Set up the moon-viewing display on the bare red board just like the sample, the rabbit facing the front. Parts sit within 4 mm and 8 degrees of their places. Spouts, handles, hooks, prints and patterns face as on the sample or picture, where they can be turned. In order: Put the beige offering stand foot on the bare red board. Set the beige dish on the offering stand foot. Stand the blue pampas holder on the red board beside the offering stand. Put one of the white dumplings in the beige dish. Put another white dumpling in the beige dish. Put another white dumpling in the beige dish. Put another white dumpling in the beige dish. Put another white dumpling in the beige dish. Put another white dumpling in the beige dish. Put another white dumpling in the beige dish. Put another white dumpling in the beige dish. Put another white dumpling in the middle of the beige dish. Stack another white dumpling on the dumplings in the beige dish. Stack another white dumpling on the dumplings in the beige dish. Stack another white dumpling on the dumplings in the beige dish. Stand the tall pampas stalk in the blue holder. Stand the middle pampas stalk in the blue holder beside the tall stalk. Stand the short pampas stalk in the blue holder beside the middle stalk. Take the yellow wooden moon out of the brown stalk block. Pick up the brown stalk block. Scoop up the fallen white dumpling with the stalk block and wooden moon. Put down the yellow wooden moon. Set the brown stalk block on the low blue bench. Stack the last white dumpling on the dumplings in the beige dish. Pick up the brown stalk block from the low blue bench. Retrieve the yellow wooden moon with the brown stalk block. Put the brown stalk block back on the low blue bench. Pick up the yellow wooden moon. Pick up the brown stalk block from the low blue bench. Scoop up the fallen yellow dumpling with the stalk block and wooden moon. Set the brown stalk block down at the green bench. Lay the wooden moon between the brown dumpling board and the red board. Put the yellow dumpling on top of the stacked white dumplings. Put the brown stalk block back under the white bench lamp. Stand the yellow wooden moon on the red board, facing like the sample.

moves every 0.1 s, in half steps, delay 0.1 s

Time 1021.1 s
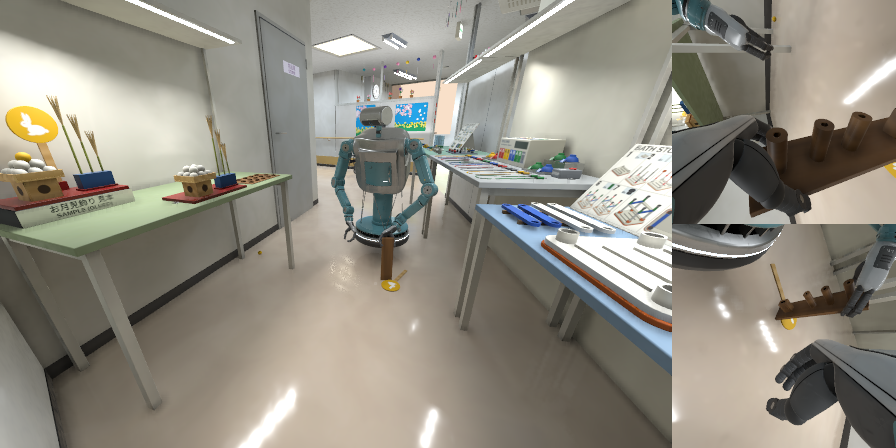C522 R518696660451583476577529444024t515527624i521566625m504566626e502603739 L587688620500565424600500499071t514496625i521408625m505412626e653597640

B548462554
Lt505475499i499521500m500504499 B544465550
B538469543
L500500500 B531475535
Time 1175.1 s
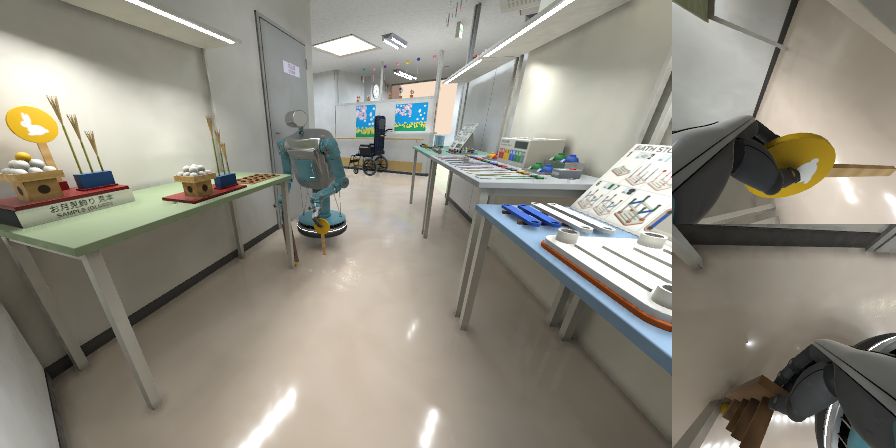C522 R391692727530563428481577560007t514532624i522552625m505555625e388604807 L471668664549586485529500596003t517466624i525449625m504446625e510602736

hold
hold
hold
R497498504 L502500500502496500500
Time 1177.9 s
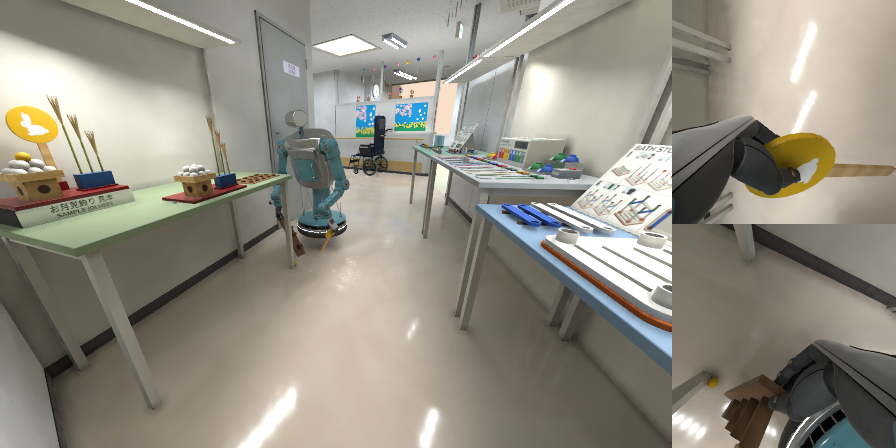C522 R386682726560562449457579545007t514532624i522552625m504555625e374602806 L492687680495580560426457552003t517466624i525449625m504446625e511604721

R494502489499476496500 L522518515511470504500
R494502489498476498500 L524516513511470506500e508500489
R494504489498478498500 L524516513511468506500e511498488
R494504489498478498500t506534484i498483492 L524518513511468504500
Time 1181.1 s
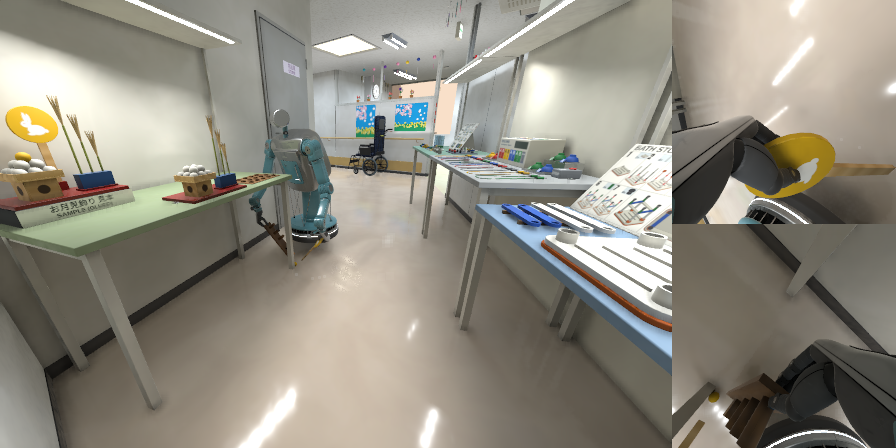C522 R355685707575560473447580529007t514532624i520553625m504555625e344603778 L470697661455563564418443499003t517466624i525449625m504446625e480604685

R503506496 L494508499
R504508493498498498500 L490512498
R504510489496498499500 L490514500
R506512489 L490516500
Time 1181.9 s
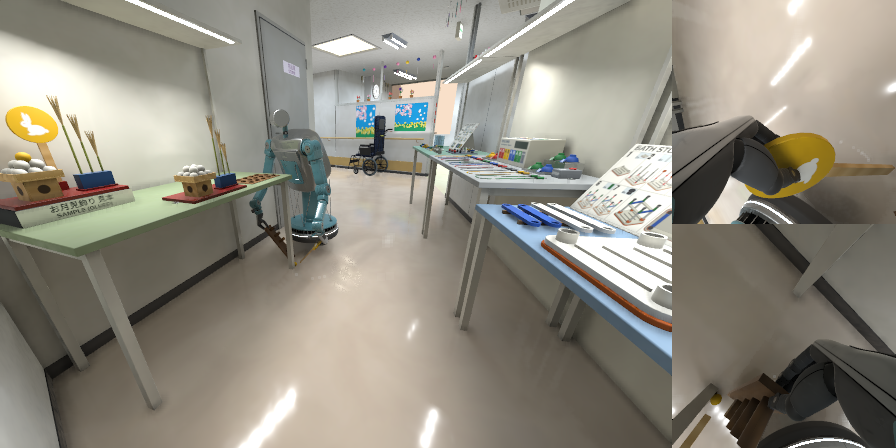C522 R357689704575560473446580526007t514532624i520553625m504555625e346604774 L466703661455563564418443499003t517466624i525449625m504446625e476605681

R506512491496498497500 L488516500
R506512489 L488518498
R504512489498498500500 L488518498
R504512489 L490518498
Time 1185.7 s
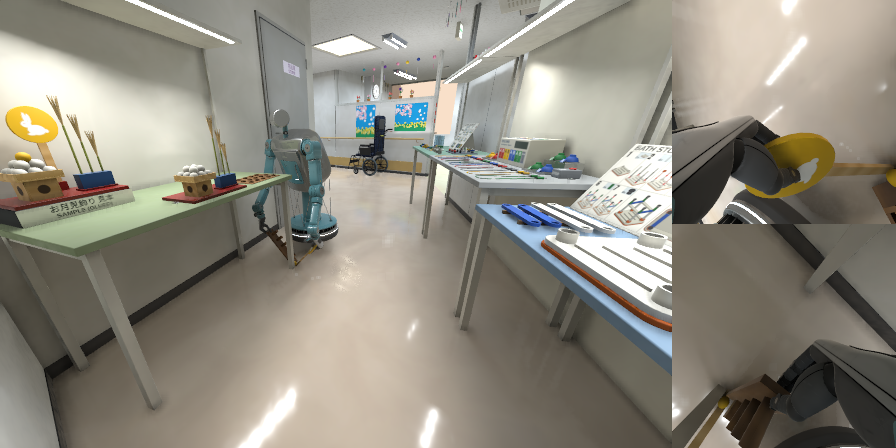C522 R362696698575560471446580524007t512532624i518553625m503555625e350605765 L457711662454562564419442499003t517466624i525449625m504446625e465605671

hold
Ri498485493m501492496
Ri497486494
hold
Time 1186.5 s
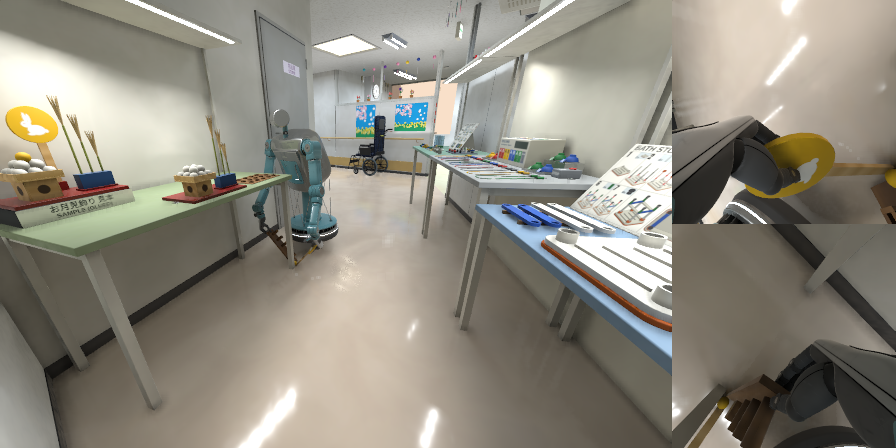C522 R362696698575559471446580524007t513533624i521553625m504556625e350605766 L457711662454562564419442499003t517466624i525449625m504446625e465605671

R504500499i499483493m500491496 L500494502502500500500
R504498499 L500494502
R504498499 L498494500
R504498499t506533485i500482491 L498492500
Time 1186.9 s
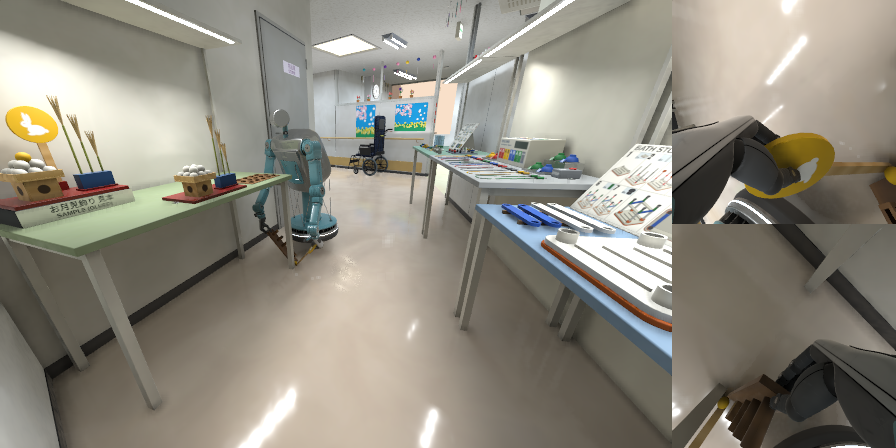C522 R363696698575559471446580524007t512533624i519554625m504556625e351605765 L457710662454562564419442498003t517466624i525449625m504447625e465605672

R506498499 L498490500
R506498499 L500492500
R506498499i497485493 L500492500
R507498497 L500492498
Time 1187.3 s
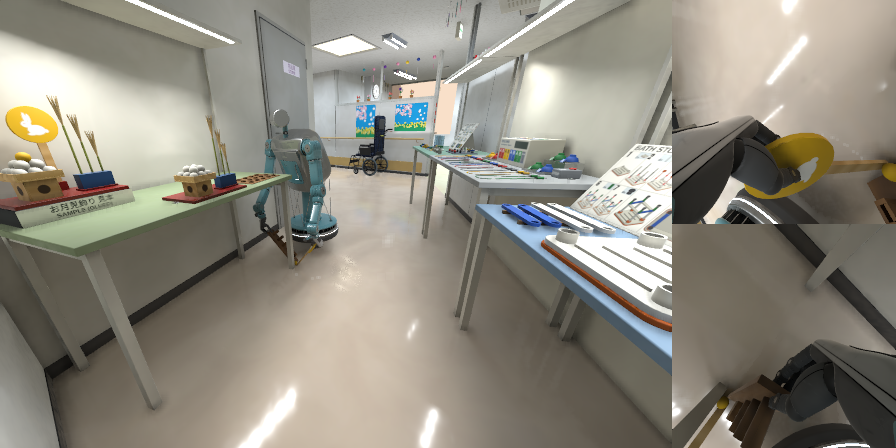C522 R364696698575559471446580524007t514532624i523553625m504556625e351606766 L457708662455562564419442498003t517466624i525449626m504447625e467605675

L500492500
R504498499i501482492 L500492500
R506498499i502481491 L498492500
R506498499 L498492498
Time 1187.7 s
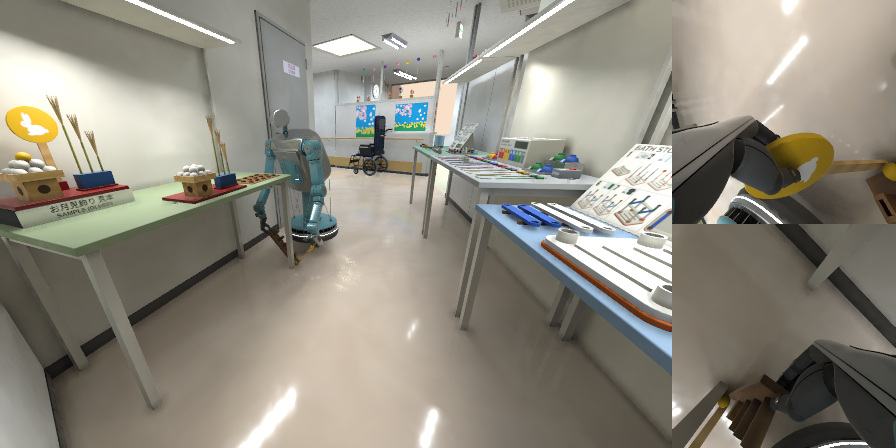C522 R365696697575559471446580524007t512533624i518554625m504556625e352606765 L456706662454562564419442498003t517466624i525449626m504447625e468606677

R504500499 L500494500
R504500499i500483492 L500494500
hold
hold
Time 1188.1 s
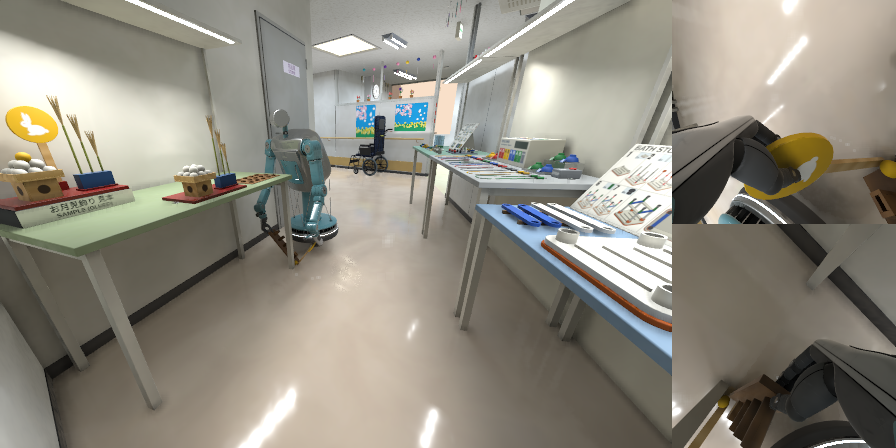C522 R366696697575559471446580524007t512533624i517554625m504556625e352606765 L456705662454562564419442498003t517466624i525449626m504447625e469606678

Ri503480491
hold
hold
Ri500483492
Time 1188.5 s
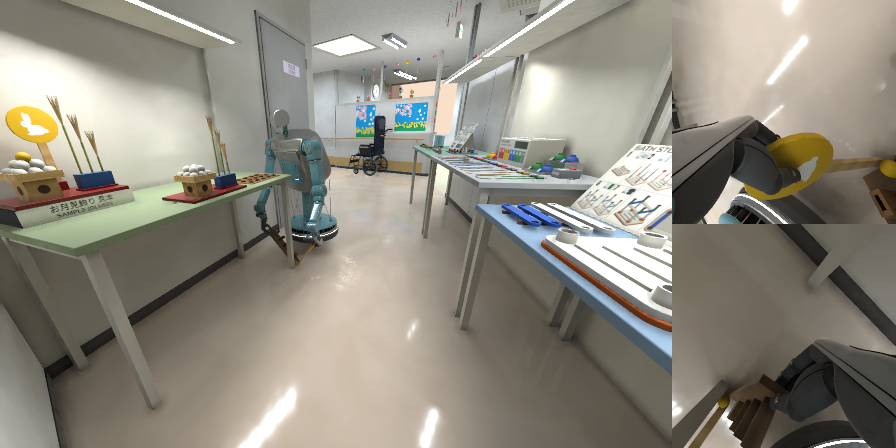C522 R366696697575559471446580524007t513533624i521553625m504556625e352606765 L456705662454562564419442498003t517466624i525449626m504447625e469606678

hold
L500500500502500502500
R498498500t508533485i503480491
L498500502500498502500
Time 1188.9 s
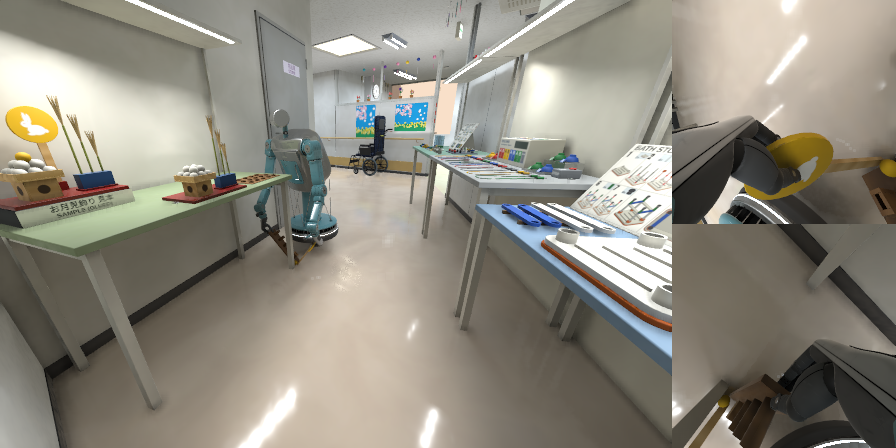C522 R366696697575559471446580524007t512533624i517554625m504556625e352606765 L456705662454561565419441498003t517466624i525449626m504447625e469606678

R496498499 L497498504500498502500
R496498497502502498500t506533485i499483492
L500500502500498502500
R498498500i496486493m501490495 L500500502499498504500
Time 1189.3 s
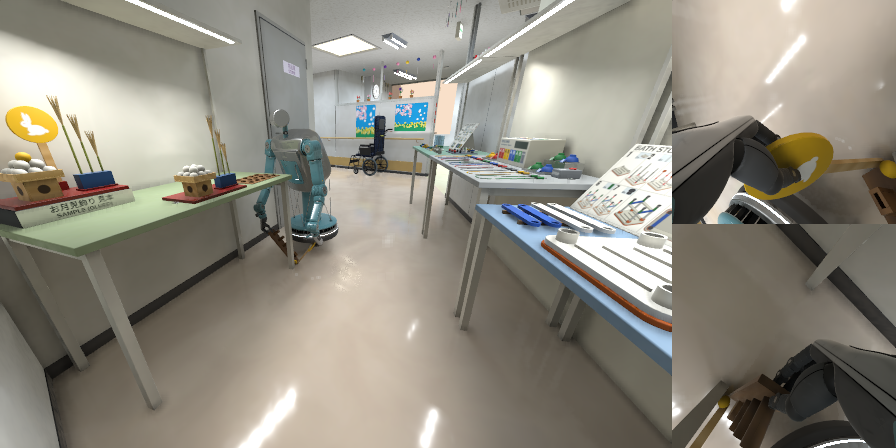C522 R366696697575560471446580526007t514532624i526552625m504556625e352606765 L456705662453561564420441497003t517466624i525449626m504447625e469606679

R498498500i492490496 L498500502
R498498500t506533485i494487495 L498498502
R498498500i498482492 L500498502500498502500
R498498500 L499500504
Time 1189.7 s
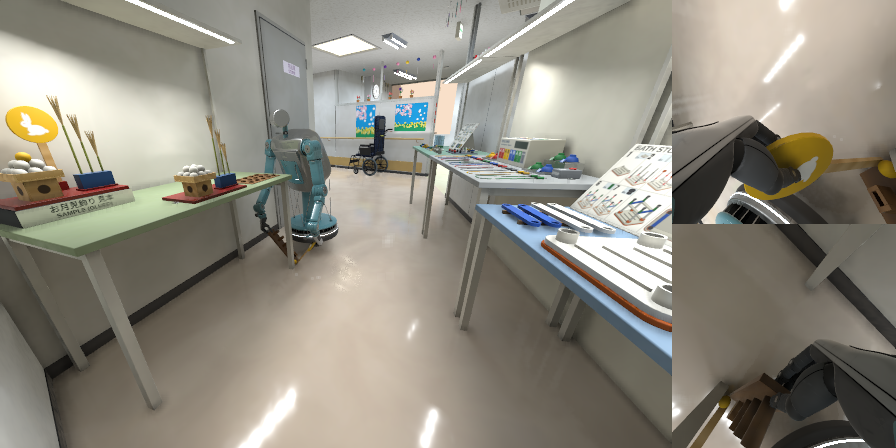C522 R365695697575560471446580526007t513534624i522555626m504557626e352606765 L455705662452560563421439497003t517466624i525449626m504447625e470606680

R498498500500502500500 L497500504501498504500
R498498500t506532485i493486493m500488494
R498500500 Lt502473489i495517492m501506497
R496500499t507532485i494484493 L500500502500500502500
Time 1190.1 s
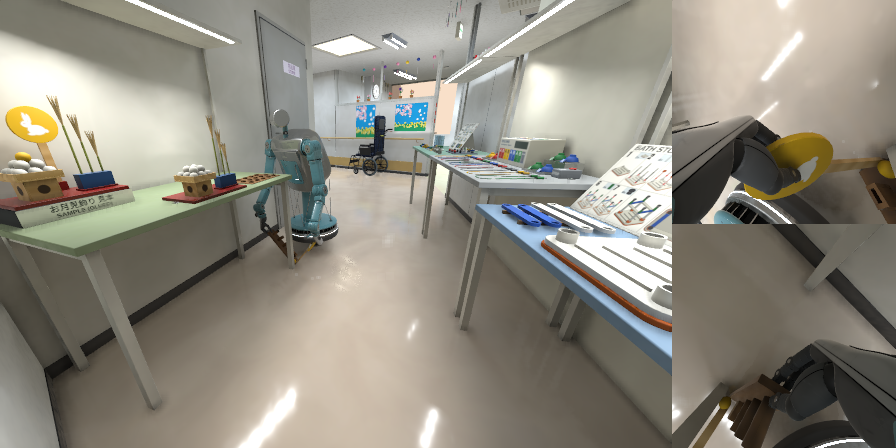C522 R365695697574560471446580526007t513534624i523554626m505557625e352606765 L455705663450559563422438496003t517466624i524449626m504447625e470606680

Ri499480491
Lt502473489i499516493m500504498
hold
Ri501479490m500490495 Li501515494
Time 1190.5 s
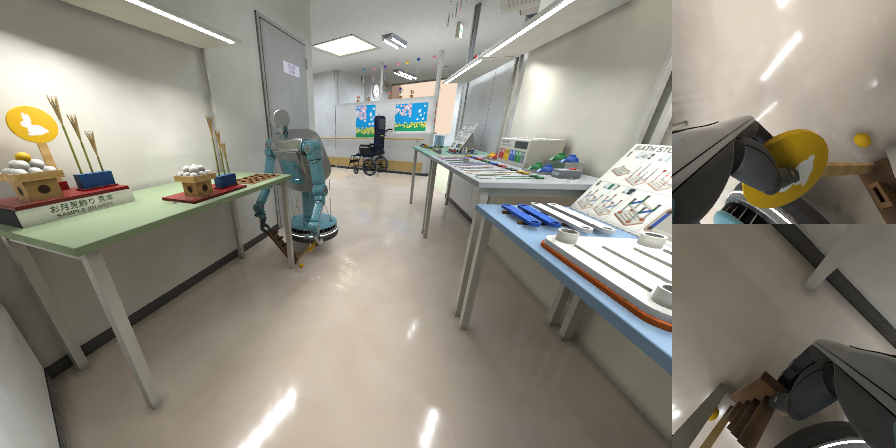C522 R364695696574560471446580526007t514534624i518555626m504556625e352606765 L455705663449559563422437496003t516465624i517447626m505448624e470606681

hold
hold
hold
hold
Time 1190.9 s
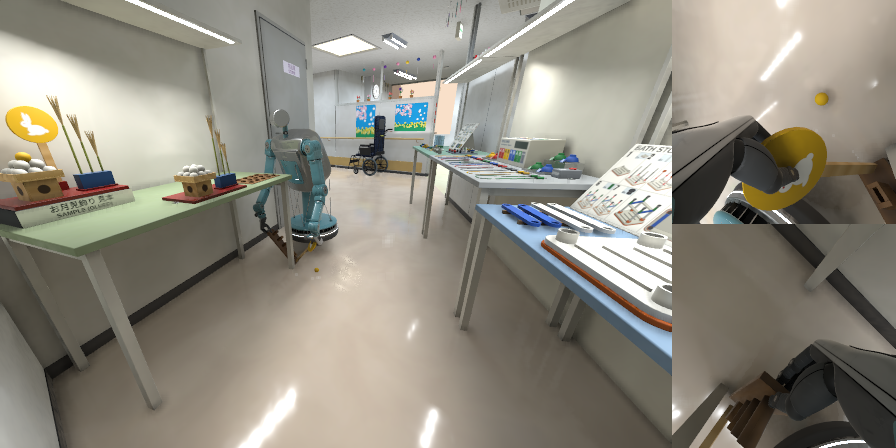C522 R364695697574560471446580526007t515533624i521555626m503556625e352606765 L455705663449559563422437496002t516464624i517445626m505447625e470606681

Rt505532485i499480491m501491496
Lt501476490i503518493m500506498
hold
Li500519492
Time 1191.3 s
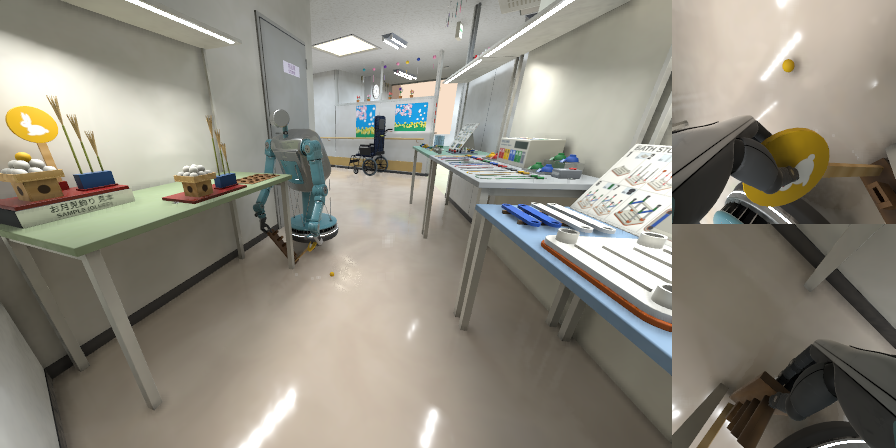C522 R364695697574560471446580526007t514534624i520555626m504556625e352606765 L455705663449559563422437496003t516464624i523446626m505445626e470606681

Li494518491m500510495
hold
Lt505475490i496517493
Li499516493
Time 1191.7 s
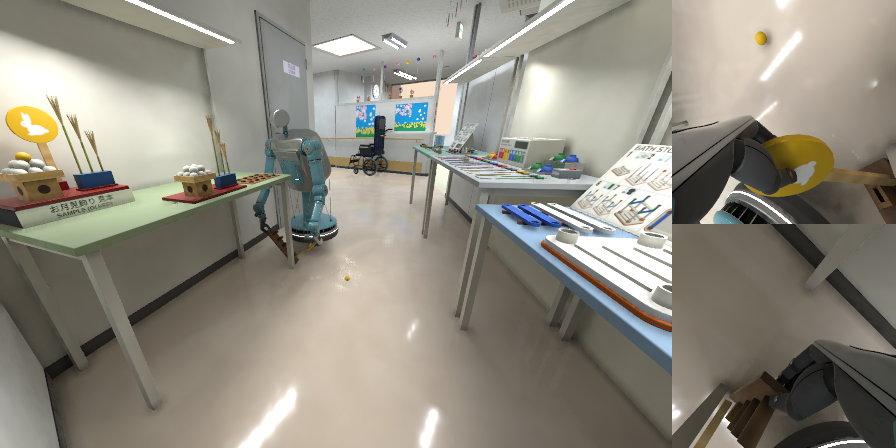C522 R364695697574560471446580526007t514534624i520555626m504556625e352606765 L455705663449559563422437496003t512464624i521447626m505444626e470606681

hold
Lt506475490i496517492
Lt507474489i492517492
Lt508474489i494516492
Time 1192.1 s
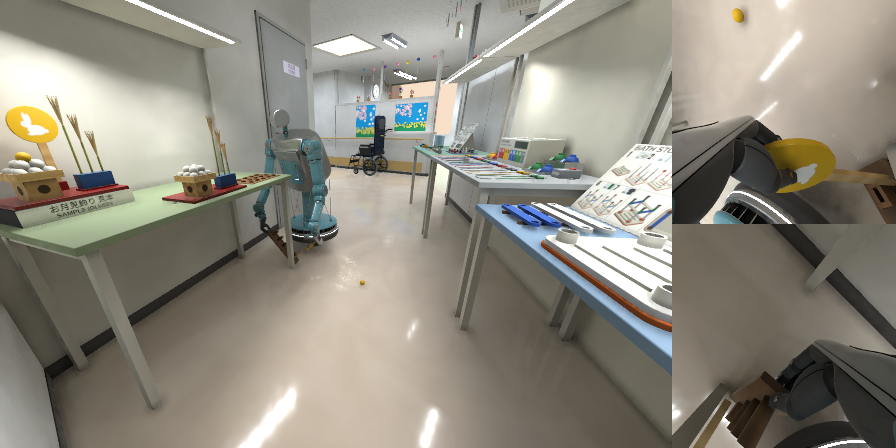C522 R364695697574560471446580526007t514534624i520555626m504556625e352606765 L455705663449559563422437496003t512465624i521449626m505444626e470606681

Li500514494
Li498515493
Lt508474489i497516492
Li501516493
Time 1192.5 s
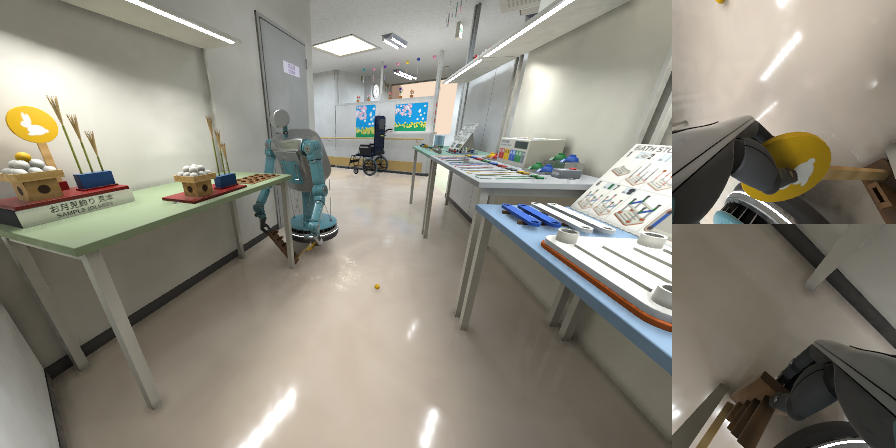C522 R364695697574560471446580526007t514534624i520555626m504556625e352606765 L455705663449559563422437496003t514464624i517446626m505446626e470606681

hold
Rt505531486i500479490 Li498519492m500507496
Lt502475489i495520491
hold
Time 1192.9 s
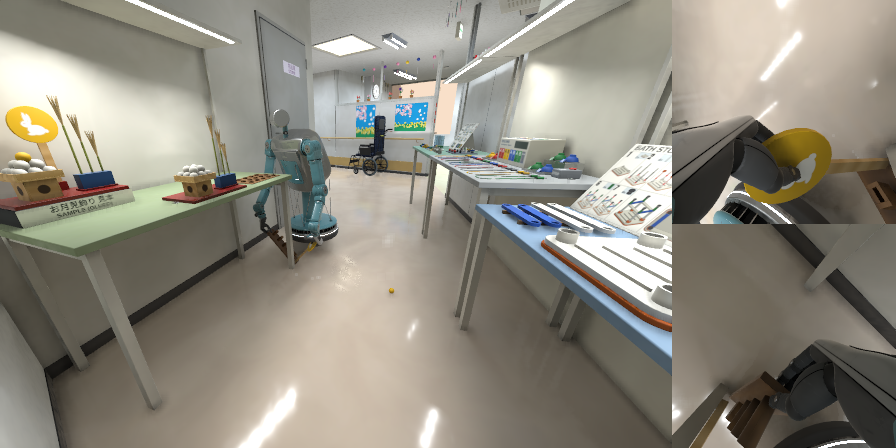C522 R364695697574560471446580526007t514534624i519555626m504556625e352606765 L455705663449559563422437496002t518464624i521446626m505447625e470606681

Li500519492m500505497
hold
hold
Li493520490m500509496
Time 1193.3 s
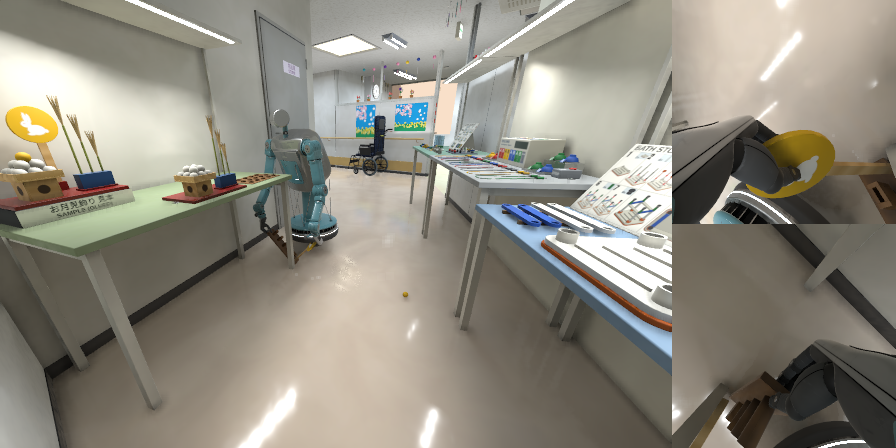C522 R364695697574560471446580526007t514534624i519555626m504556625e352606765 L455705663449559563422437496003t518465624i527448626m505445625e470606681

hold
hold
Li498517493m500507497
hold
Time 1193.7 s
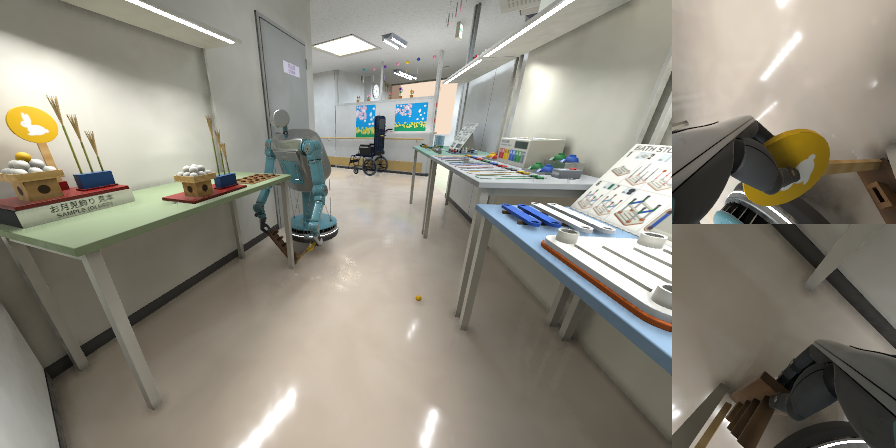C522 R364695697574560471446580526007t514534624i519555626m504556625e352606765 L455705663449559563422437496003t517465624i520447626m505447625e470606680

hold
Rt504531486
Lt502475490
hold
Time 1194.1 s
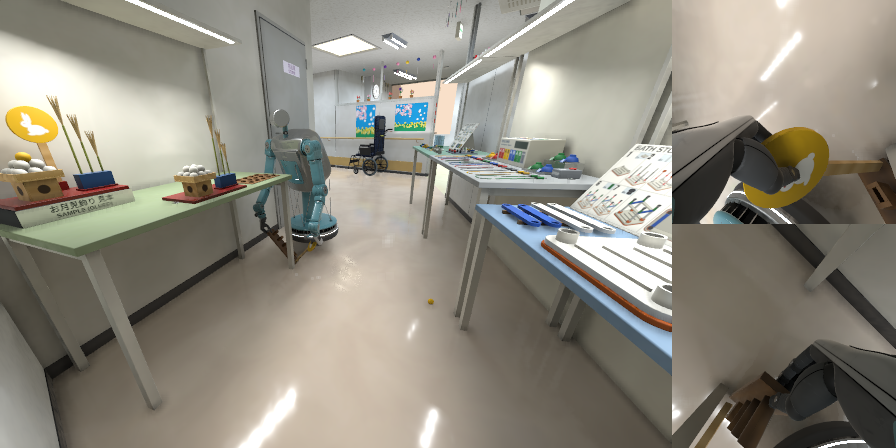C522 R364695697574560471446580526007t514534624i519555625m504556625e352606765 L455705663449559563422437496003t517464624i520446627m505447625e470606680

hold
hold
hold
Lt501476490i499519492
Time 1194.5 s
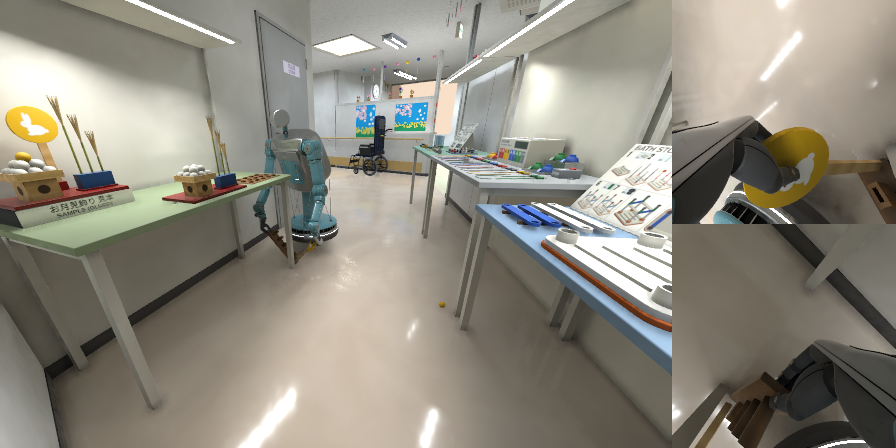C522 R364695697574560471446580526007t514534624i519555625m504556625e352606765 L455705663449559563422437496002t517464624i520445627m505447625e470606681

hold
hold
Li492519491
hold
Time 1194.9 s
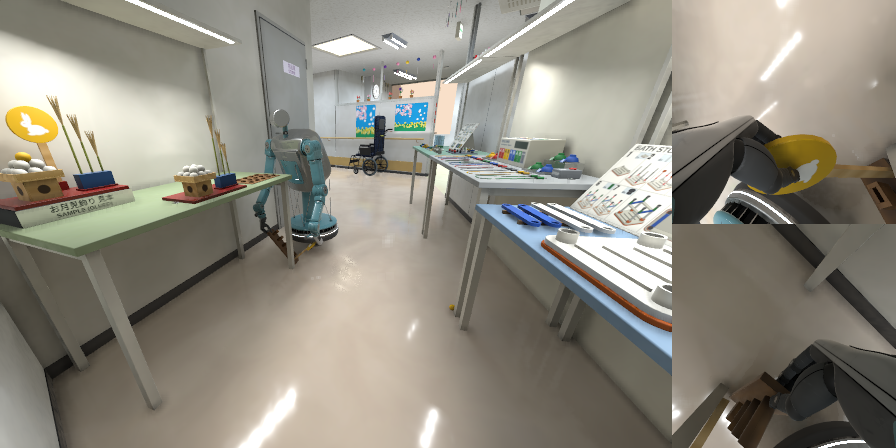C522 R364695697574560471446580526007t514534624i519555625m504556625e352606765 L455705663449559563422437496003t516465624i528449626m505445626e470606681

hold
hold
Lt504475489i496517491m500509495
hold
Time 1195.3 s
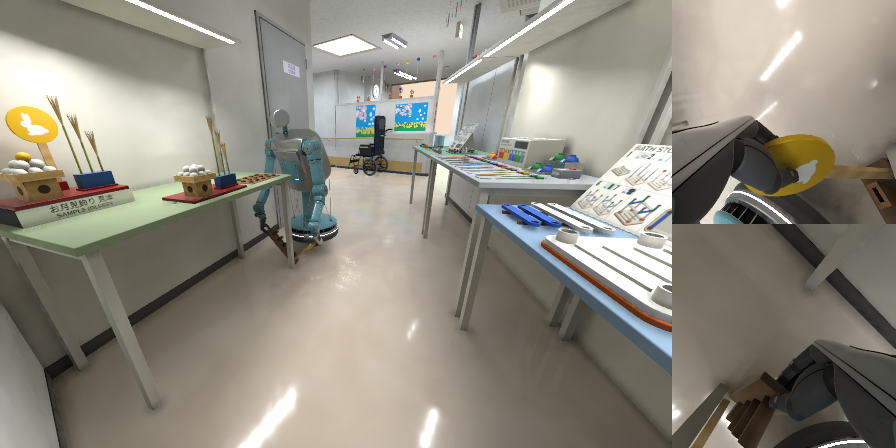C522 R364695697574560471446580526007t514534624i519555625m504556625e352606765 L455705663449559563422437496003t514465624i523448626m505445626e470606680

Li497517492
Li499516493
hold
hold
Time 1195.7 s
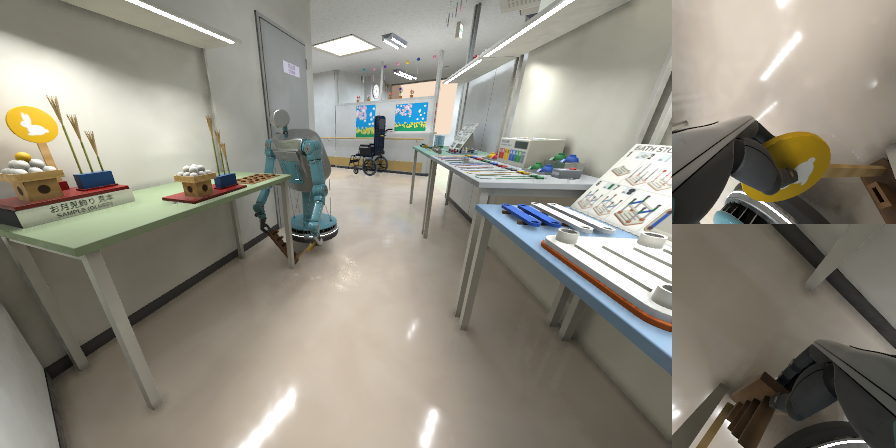C522 R364695697574560471446580526007t514534624i519555625m504556625e352606765 L455705663449559563422437496003t514464624i518446626m505446625e470606681

Lt505475490i503516494m500507497
hold
hold
Lt503476490i501519492
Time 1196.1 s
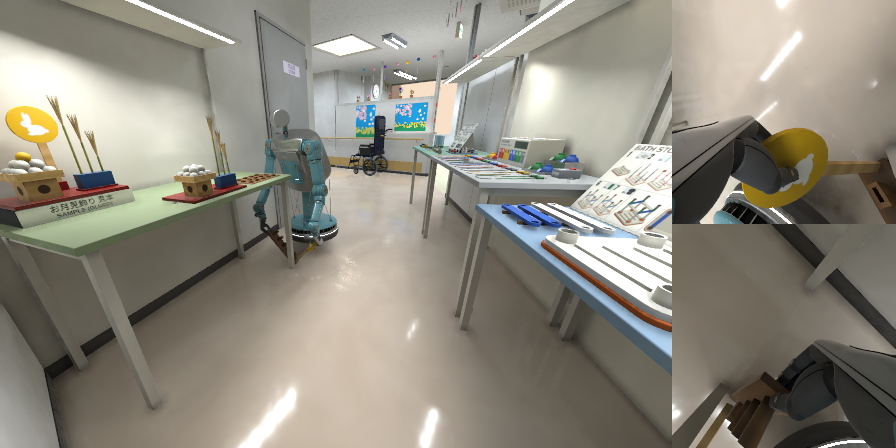C522 R364695697574560471446580526007t514534624i519555625m504556625e352606765 L455705663449559563422437496003t516463624i519445627m505446625e470606681

hold
hold
Rt503530486i500478490
hold
